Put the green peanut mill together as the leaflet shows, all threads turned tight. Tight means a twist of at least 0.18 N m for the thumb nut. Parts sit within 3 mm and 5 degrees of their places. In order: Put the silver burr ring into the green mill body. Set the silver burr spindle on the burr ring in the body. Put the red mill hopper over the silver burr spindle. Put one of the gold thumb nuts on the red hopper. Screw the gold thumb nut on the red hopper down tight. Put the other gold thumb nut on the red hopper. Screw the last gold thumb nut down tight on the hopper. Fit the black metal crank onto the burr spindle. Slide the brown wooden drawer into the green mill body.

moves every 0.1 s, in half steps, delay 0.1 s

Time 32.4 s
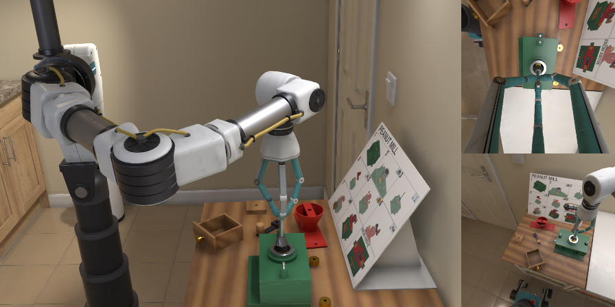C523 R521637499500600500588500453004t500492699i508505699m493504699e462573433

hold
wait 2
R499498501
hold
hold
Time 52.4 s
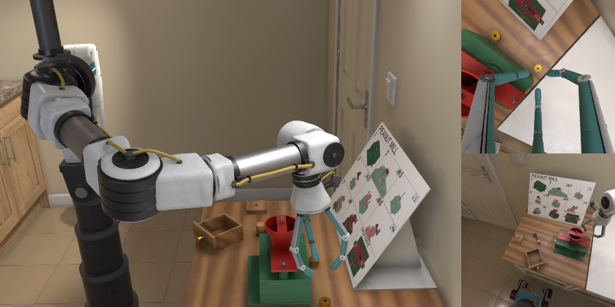C523 R540657476513599497517495402045t500470699i525514700m475514699e456578429

R514536499502500507500
R520566499504500514500
R518584498502500518500
R511588499502500515500
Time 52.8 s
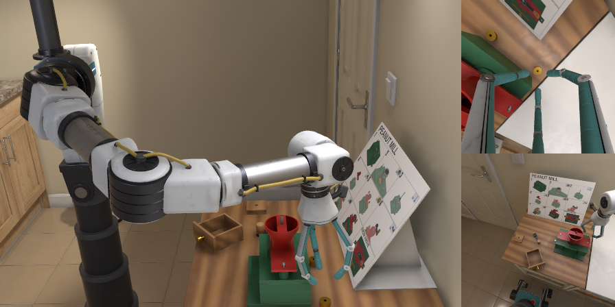C523 R543665476507600499517498401045t500470699i525514700m475514699e459581432

R504580501502500513500
R499564501
R499546501
R499526501
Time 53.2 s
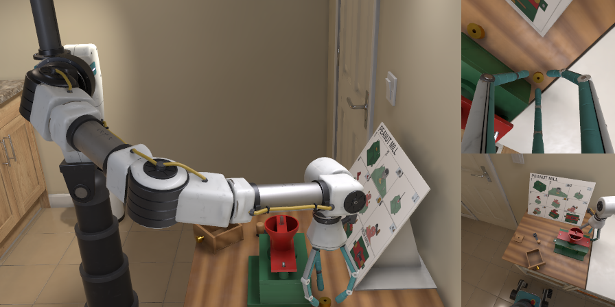C523 R544679476500600500517500401045t500470699i525514700m475514699e464587439

hold
hold
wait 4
Rt500504500i496498500m504498500
hold
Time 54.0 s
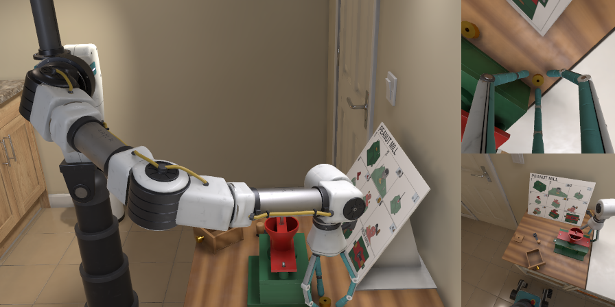C523 R544682476500600500517500401045t500470699i525514700m475514699e464589439

Rt500504500i496497500m504498500
Rt500504500i496497500m504498500
Rt500504500i496498500m504498500
Rt500504500i496498500m504498500
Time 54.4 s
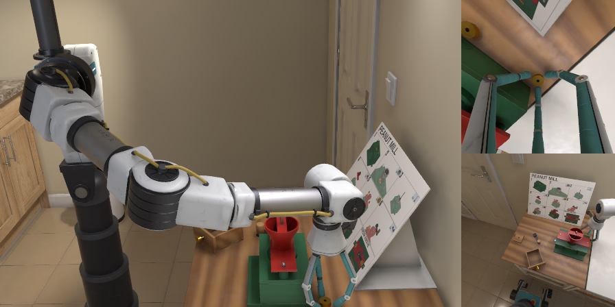C523 R544681476500600500517500401034t500476699i520511699m480512699e464589439

Rt500504500i496498500m504498500
Rt500504500i496498500m504498500
Rt500504501i496498500m504497500
Rt500499500i498499499m501499499
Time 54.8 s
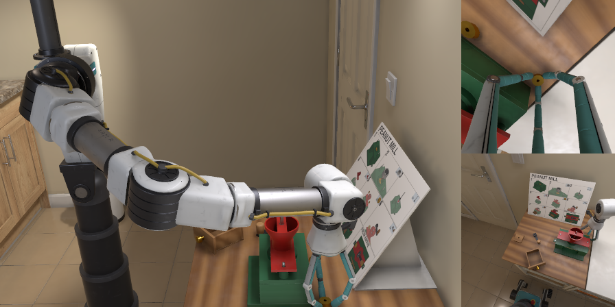C523 R544681476500600500517500401024t500481699i515509700m484510700e464589439

Rt500505498i491495497m509495497
Rt500512495i483490493m517490493
Rt500517494i479488491m522488491
hold
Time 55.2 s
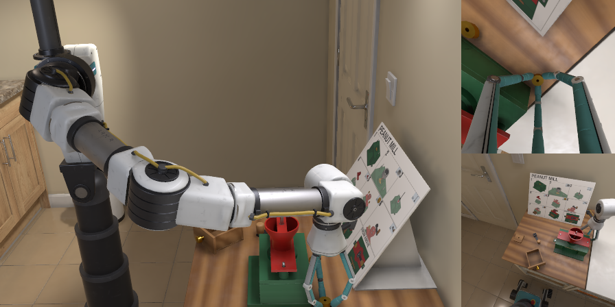C523 R544682476500600500517500401021t500483698i514508699m485509699e464589439

R497484500500502500500t500514496m520488492
R497460500500504500500
R499434501500514500500
R497418503500528500500
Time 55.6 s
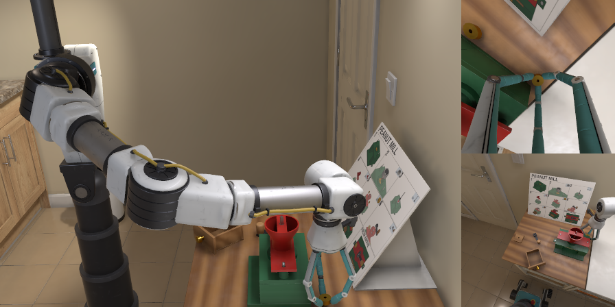C523 R544678476500600500515500401021t500483698i514508699m485509699e464588439

R494414503500540500500
R489418503500544500500
R482422505500546500500
R471430506499546501500
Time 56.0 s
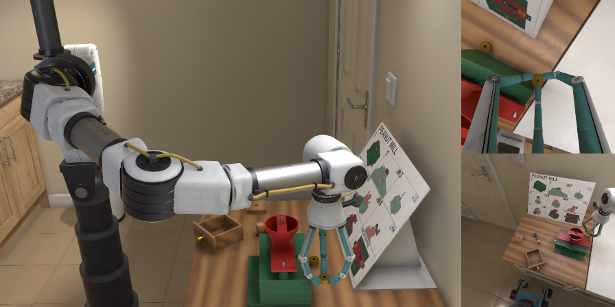C523 R543664476500600500492500400021t500483698i514508699m485509699e463582436

R458436508499546501500
R445444510500546500500
R437446510500546500500
R433450512500546500500
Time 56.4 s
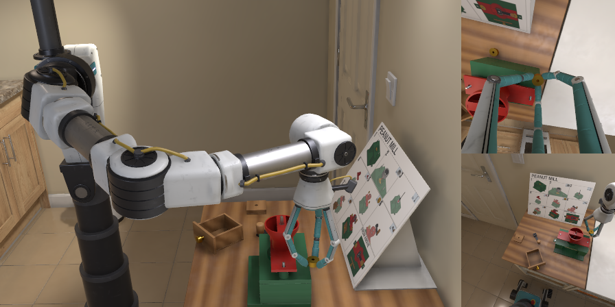C523 R536653477501600500464500407021t500483698i514508699m485509699e459579432

R431458513500544503500
R431470513500544503500
R442492510501536501500
R464518508500522500500
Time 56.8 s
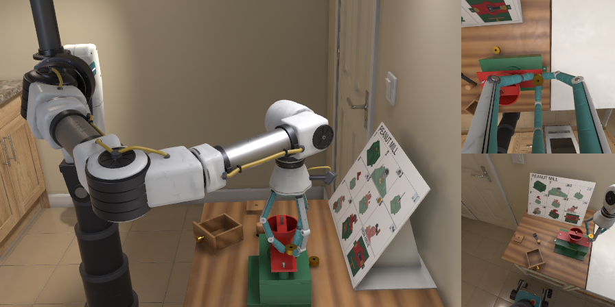C523 R524647479500600500440500420021t500483698i514508699m485509699e453576427

R483530504500510500500
R494522503
hold
hold
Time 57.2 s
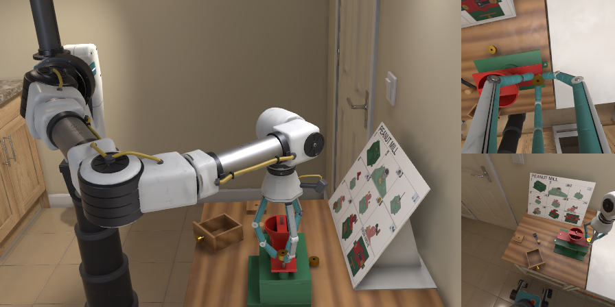C523 R521651479500600500435500424021t500483698i514508699m485509699e450577425

hold
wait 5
R499502501
R500508500
R500512500
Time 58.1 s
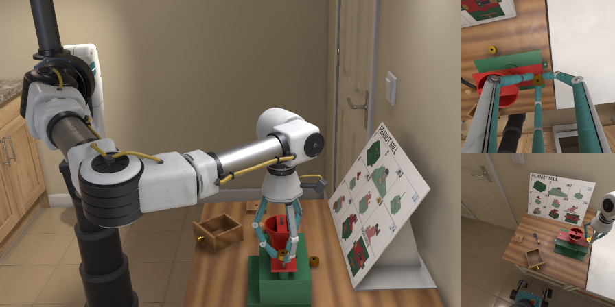C523 R521651479500600500435500424021t500483698i514508699m485509699e450577425

R499512501
R499512501i479490492
R497510503
R497506503
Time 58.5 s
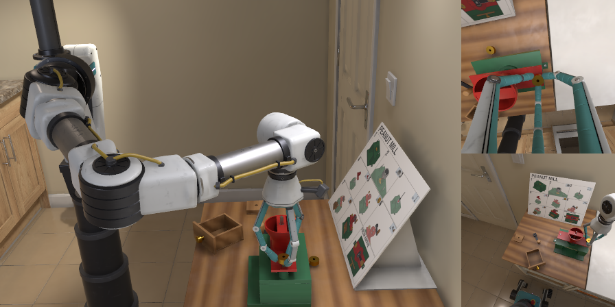C523 R521654479500600500435500424021t500483698i514508699m485509699e450578425

hold
R499498501
hold
hold
R499498501500516500500
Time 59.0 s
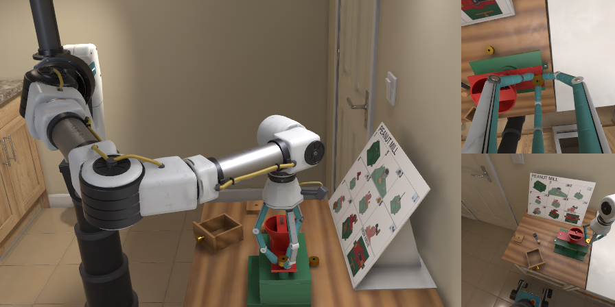C523 R521655479500600500435500424020t500483698i513508699m485509699e450579425

R499498501500532500500i480488491m521488491e499496499
R499498501500544500500
R499498501500548500500
R499498501500548500500
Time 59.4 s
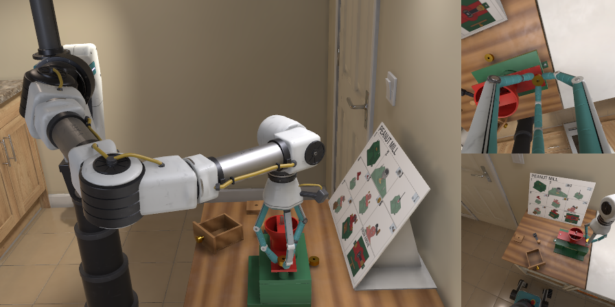C523 R521655479500600500422500438020t500483698i514508699m485509699e450578425

R499498501500548500500
R499498501500548500500
R497498503499548499500
R497498503499546499500
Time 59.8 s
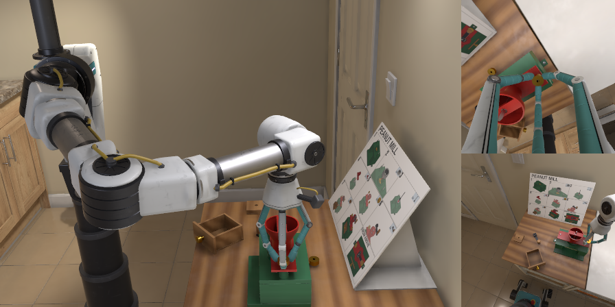C523 R521655479500600500407500464020t500483698i514508699m485509699e450579425

R499498501500544500500
R499498501500530500500
R499498501500516500500i479490492m520487492
hold
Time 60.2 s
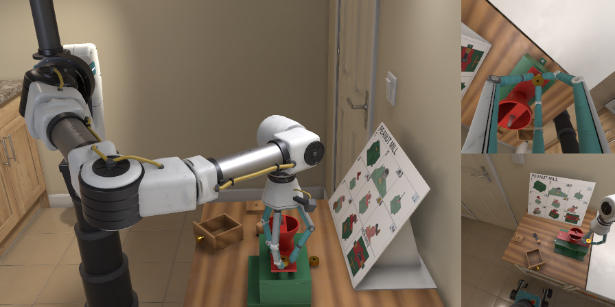C523 R521655479500600500401500486020t500483698i514508699m485509699e450579425

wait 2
Rt500507498i489495496m510493496
Rt500499500i500500501m501500500
Ri501500500m499500500
Rt500498500i501501500m499500500
Rt500498500i501501499m499501500
Rt500498500i502501500m498501500
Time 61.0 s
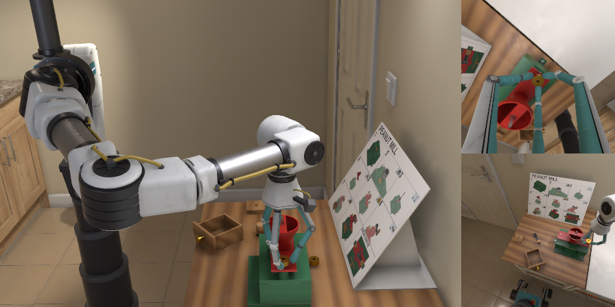C523 R521655479500600500401500487026t500481699i516509699m483511700e450579425

Rt500499500
Ri502501500
Rt500499501i502501500m499500500
Rt500498501i502501500
R496492502501496499500
R497482500504490498500
R497476500510482498500
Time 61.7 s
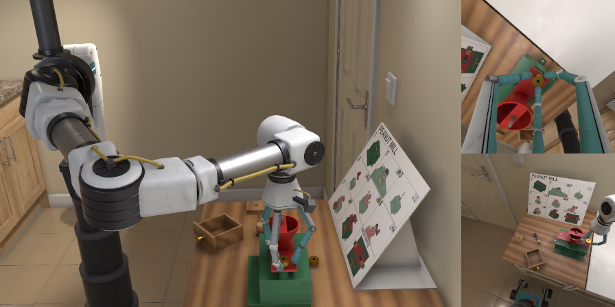C523 R521655479500600500401500487031t500478699i519511699m481511700e450579425

R499478499513472498500
R499482499517464496500
R499486499518460495500
R497490497517464496500
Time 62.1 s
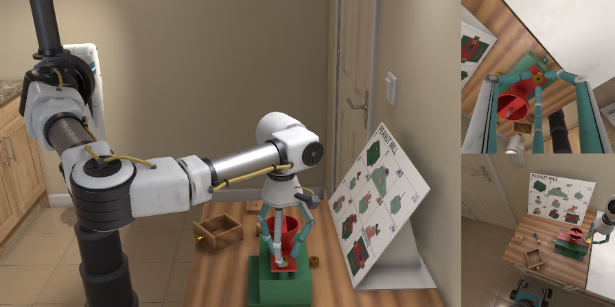C523 R521651479501600507404503472032t500478700i519511699m481511700e447578423

R499492499514470496500
R499494501510480498500
hold
hold
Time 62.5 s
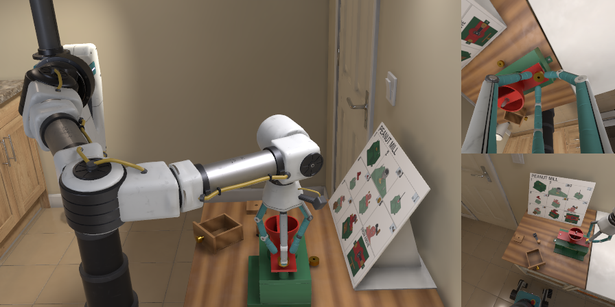C523 R521650479501599517411508455032t500478700i519511699m481511700e444578421

hold
Rt500503500i498499500m503498500
Rt500508500i493496500m507496500
Rt500504499i496497499m505497499
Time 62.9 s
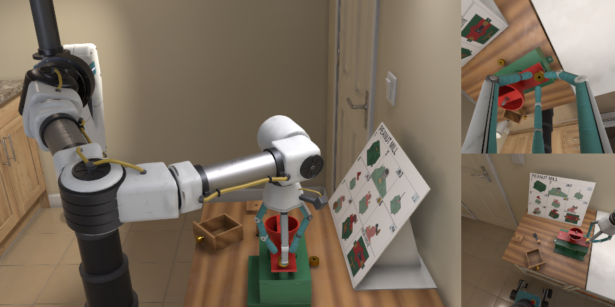C523 R521650479500598517412509453028t500480700i518511699m482510700e444578421

Rt500516494i480488492m520488492
Rt500504500i497499500m503498500
Rt500499502i501501502m499501502
Rt500498501i499500501m501500501
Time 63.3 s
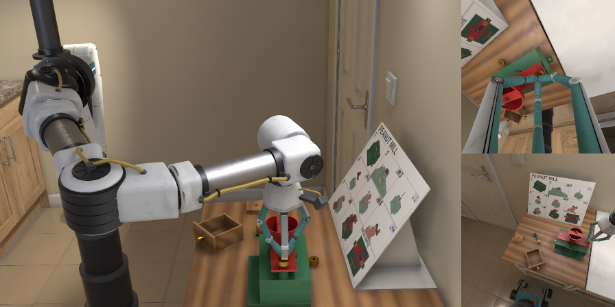C523 R521650479500598517412509453005t500490698i508504697m493504697e444578421

Rt500516493i478487490m522487490
R499498501t500503499i497498499m503498499
R497510503t500509497i488494495m513494494
R496522502t500494502i504503502m496503502
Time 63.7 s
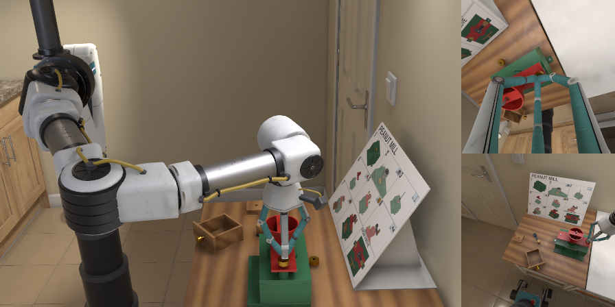C523 R521650479500598517412509454000t500492697i505502697m495502697e444578421

R496520502t500496503i505504503m494504503
R497508503500506500500m495504502
R497508503499540507500t500497501i503503502m497503501
R497510503499578516500t500502499i498499500m504499499
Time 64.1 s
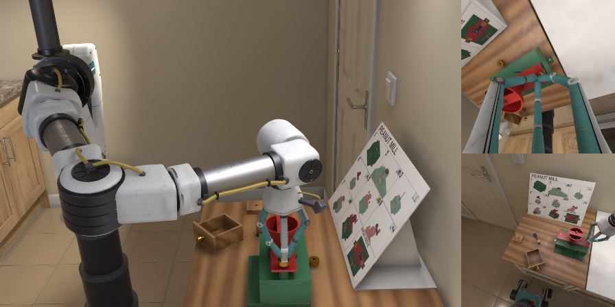C523 R521652479501598518411509456002t500491699i505503697m493504698e444579421

R497510500501606520500t500504499i494498499m509495498e500498500
R497510500501616523500t500504499i494498499
R496510499501618523500i495498499m505497498
R494510500501620523500t500501500i497500500m503499499
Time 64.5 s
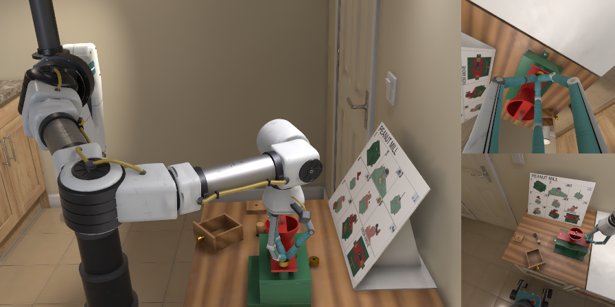C523 R521652479501598518401498516000t500492698i505502697m496502698e444578421

R494510500500620524500t500499501i498501501m501500500
R493510502500620524500i499501501
R493510502500618524500t500498501i500502501m500501500
R493510505501618523500i501502501
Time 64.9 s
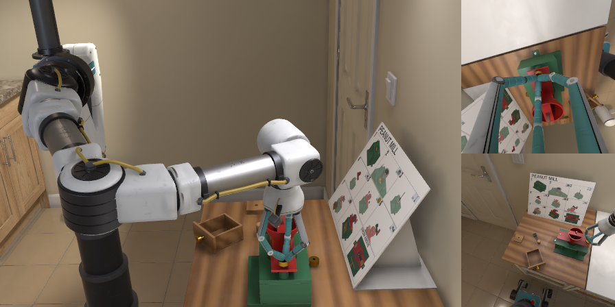C523 R522652479501598517438487577000t500492697i505501698m495503699e444578421

R493510505501618523500t500497502
R493510505501620523500i503503501m498501500e500500500
R493510505501620523500e499498499
R493510507501618523500m498501500
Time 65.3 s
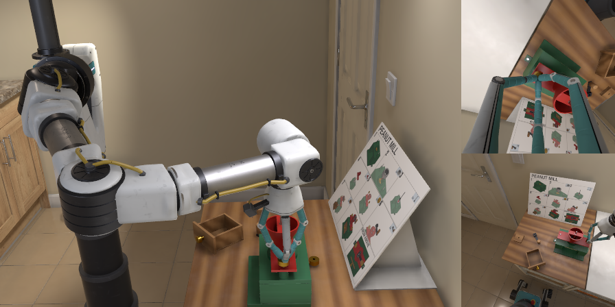C523 R521652478501599517507483598003t500492698i507504699m493504699e444579421

R493510507501618523500t500496503i502501501m497502501
R493510507503612521500t500495503
R493512507502580515500m496502501
Rt500494503
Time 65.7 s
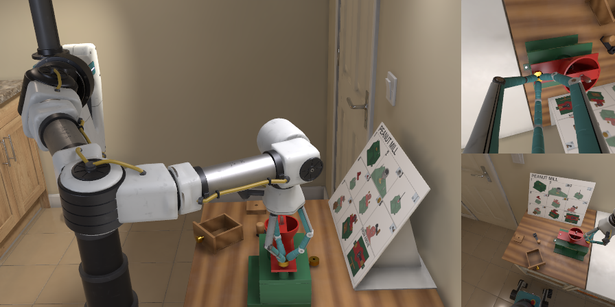C523 R521652478501599517570487570006t500492698i509505700m492505699e444578421

Rm496502501
R495512509t500493503
Rt500493503m497502501
R495510509t500492503m501500500
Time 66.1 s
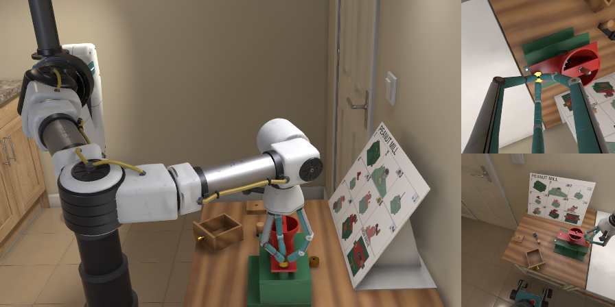C523 R521652478501599517577488563009t500491699i509505700m489506700e444578421

R493500507
R495490506501492501500t500492503
R496490504501454493500m501499500
R494492503501412484500
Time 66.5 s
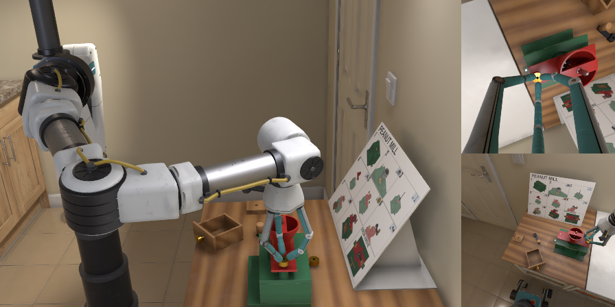C523 R521651479500599517575489565012t500485701i509505700m490506700e444578422

R496494502500382479500t500503499
R496496502499372477500t500505498
R499496501500368476500
R497498503500368476500t500502499e497494497
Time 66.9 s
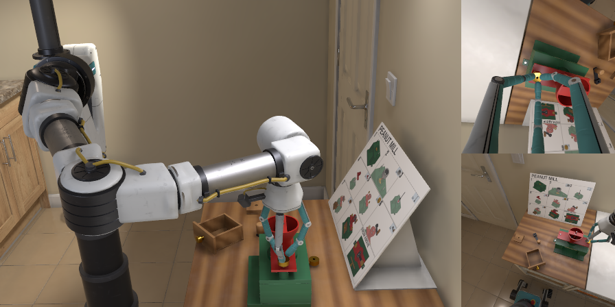C523 R521650479500598517514483598010t500487700i509505700m490506700e444578421

R497496503500368476500
R497496503499368475500
R497498503497366476500
R499498501497366476500
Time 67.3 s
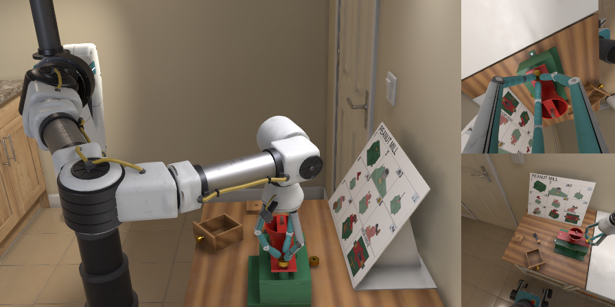C523 R521650479501598518437487576010t500488699i509505700m490506700e444578421

R499498501499366477500
R499498501500368476500
R497498503500368476500
R497496503500368476500
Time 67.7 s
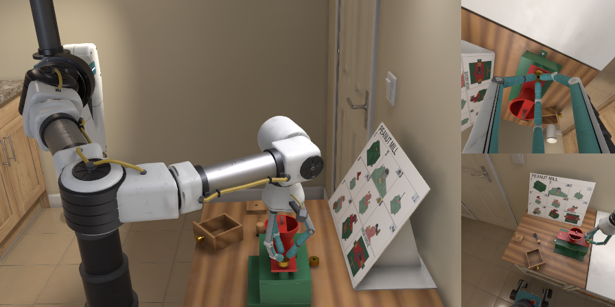C523 R521650479500598518400501495010t500488699i509505700m490506700e444578421

R497496503499368477500e497494497
R497498503499368477500
R499498501499368475500
R499498501500366476500
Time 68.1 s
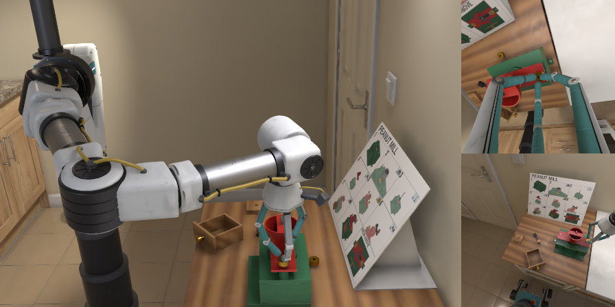C523 R521650479500598517436513425010t500488699i509505700m490506700e444578421

R499496501500366476500
R497498503499368477500
R497498503500368476500
R497498503500368476500
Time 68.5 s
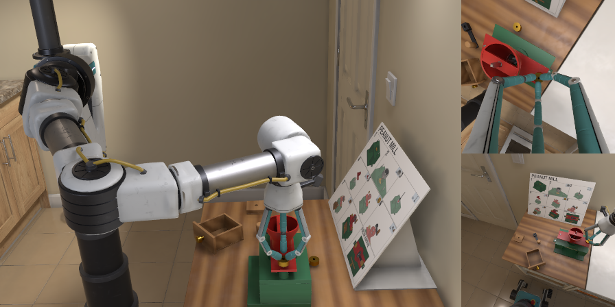C523 R521650479500598517503517402010t500488699i509505700m490506700e444578421

R497496503500366476500
R497496503499368475500
R497498503497368476500e497494497
R499498501499368477500
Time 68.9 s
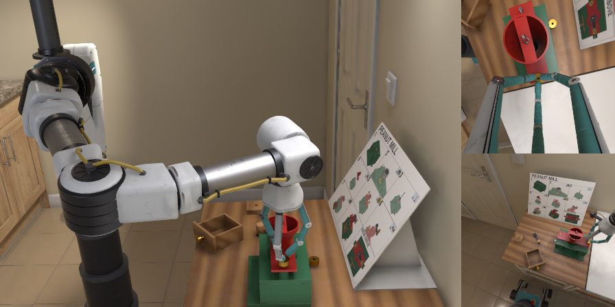C523 R521650479501598518576511435010t500488699i509505700m490506700e444578421

R499496501499366477500
R499500501500374479500
R497510503501412484500
R496520502500456492500
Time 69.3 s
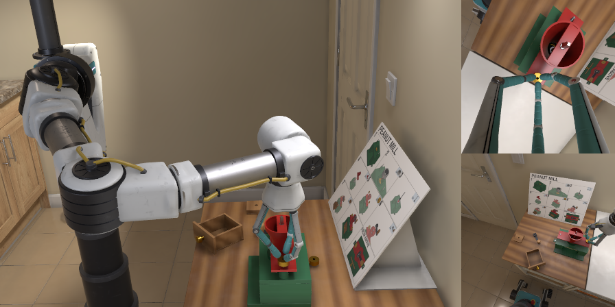C523 R521651479500598518600498508010t500488699i509505700m490506700e444578421

R497518503
R497514503499504501500m499501501
R497514503500546508500
R497514503501588517500
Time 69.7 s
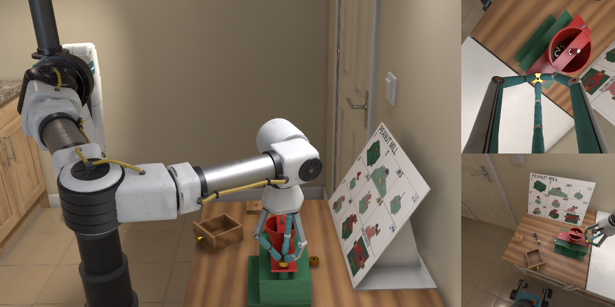C523 R521652479501598517599496517009t500489699i509505700m491505698e444578421

R497512503501620523500t500500501
R496512504500632524500m497500503
R497512506500634524500m496500503e499498499
R496512507500634524500
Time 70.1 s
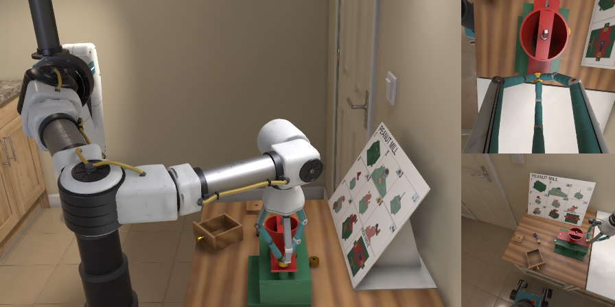C523 R521652478501599517586508450008t500488700i510505700m493506698e444579422

R495512506503636524500i500502500m494501503
R494512503503636524500m493501504
R493512502501636525500i500504500m492500504
R493512502501634525500i500505501m491501505
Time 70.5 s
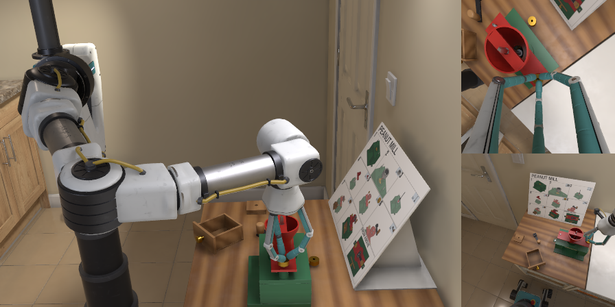C523 R521652479501598518521517404007t500488700i510503699m495506698e444578421

R494512503501634525500m489501504
R494512503501636525500i499506502m488501505
R493512505501636525500i499506502
R495512506501636525500i500506502m488501504
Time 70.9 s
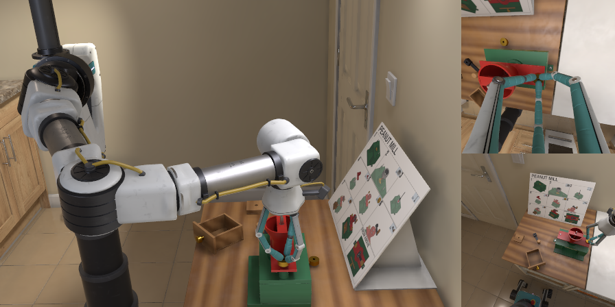C523 R521652478501598517442515420007t500488700i509504698m492505699e444579421

R493512507501634525500i501505502e500500500
R495512506501634525500i503504503m490502503
R493512507501634525500i503504503m492503502
R495512506501636525500i503505503
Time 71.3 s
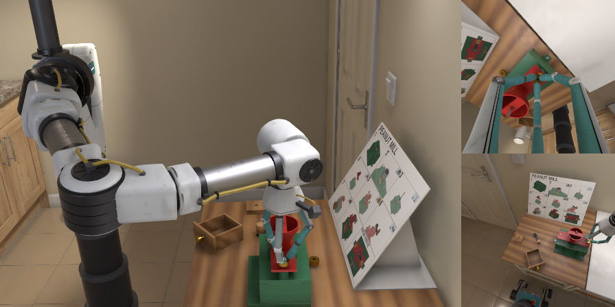C523 R521652478501599517401503488010t500488700i508505698m486505701e444578421

R496512507501636525500i504505504m497502501
R497510506501636525500i506505504m506499498
R496510504501636525500i507504504m507498497
R496512504501636525500i507504504m505499498
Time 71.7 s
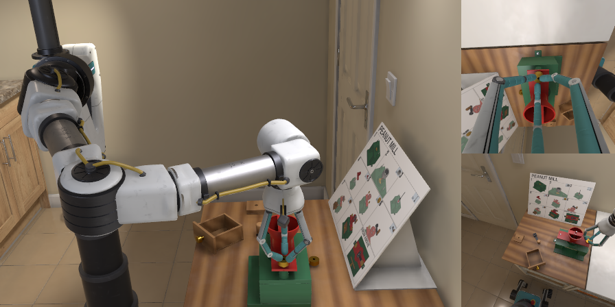C523 R521652479501598517424489564011t500489700i507506699m486506701e444579422

R493512505501634525500t500499500i507504503e499496499
R493512505501634525500i507504503m501500500e499496499
R495512506501634525500e494502497
R493510507501636525500i507504503e496506499
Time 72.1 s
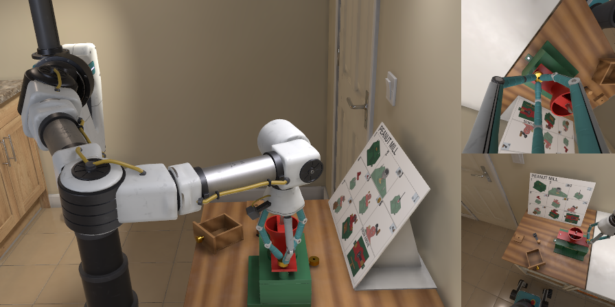C523 R521652478501598517496483598009t500489699i509506700m490506700e444578421

R493510507501636525500i507504503
R495510509501628523500t500499501i506503502
R496510507501590517500
Rt500500501i501500499
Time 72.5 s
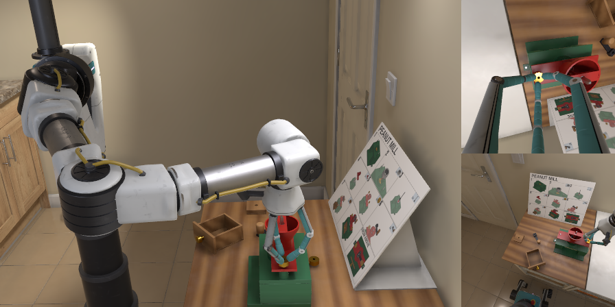C523 R521652478501599517569487571014t500488699i514509702m490505699e444578421

Ri496497498
Ri495497498
R496512507501502501500m500502501
R496510507i498499499
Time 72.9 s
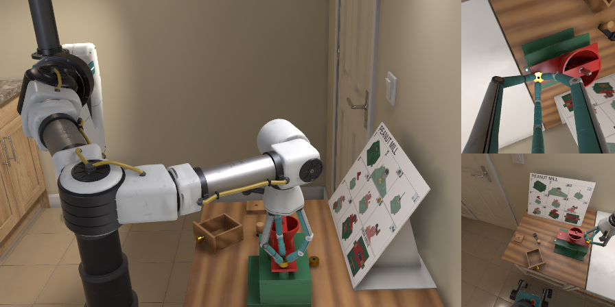C523 R521652478501599517577488563011t500488699i511507700m490505699e444579422

R496500507t500501501
R495490509500494500500m500502502
R496488507501456493500
R496490507501414484500
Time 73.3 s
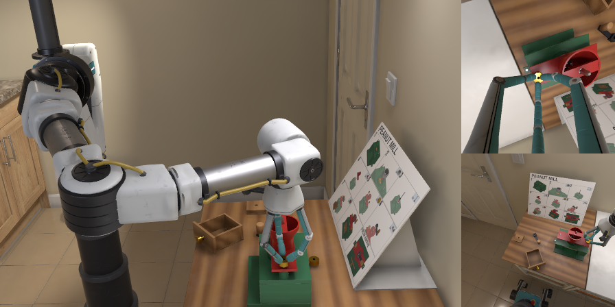C523 R521651478500599517575488565011t500488701i510506699m489506700e444579422

R497492503500384479500t500501499m500500499
R497496503499372477500m500499499
R499498501499368477500
R499498501499366477500
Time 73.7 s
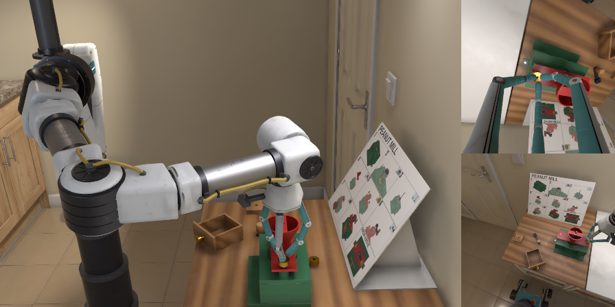C523 R521650479500598517514483597010t500489700i510506699m490506700e444579421

R499498501500366476500e497494497
R497496503500368476500
R497496503500368476500
R496498502499368475500
